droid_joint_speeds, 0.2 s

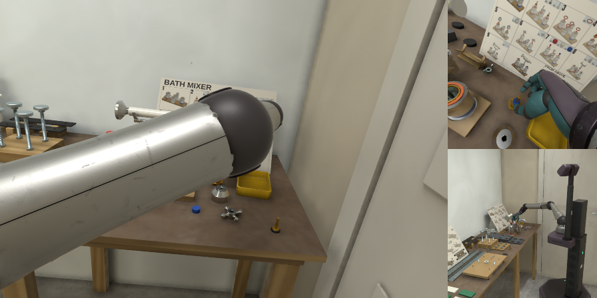R joints 39 74 60 46 -21 55 -34, 746 -93 69, -10 29 -95, 91 42 3, 20, tips 15 23 125, 15 71 126, 7 43 74, -10 40 65, -21 39 59. Torso joints 604. Base. Camera 35 -284 407, 90 23 -36, 29 -95 12

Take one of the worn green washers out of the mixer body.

[0.31, -0.59, -0.06, 1.00, 0.05, -0.57, 0.54, 0.80, 0.000, 0.000, 0.000, 0.000, 0.000, 0.000, 0.000, 0.000, 0.000, 0.000, 0.000, 0.005, 0.000, 0.000, 0.000, 0.000, 0.000, 0.000, 0.00]
